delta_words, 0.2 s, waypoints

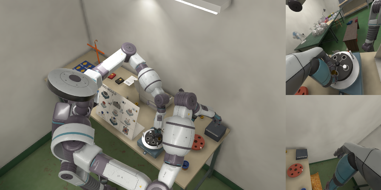R 278 1112 836, 0 100 0, 100 0 7, 119, tips 21 -14 152, 30 130 154, 6 130 155. L 45 1528 1081, 0 100 0, 10 0 99, 5, tips 22 -41 153, 24 -76 154, 9 -56 79. Base. Camera 2440, -3 72 69, 100 4 0

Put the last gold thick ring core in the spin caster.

R right 0t500500500 L right 0 open 1t500501500i500499500m500500500 B500500500
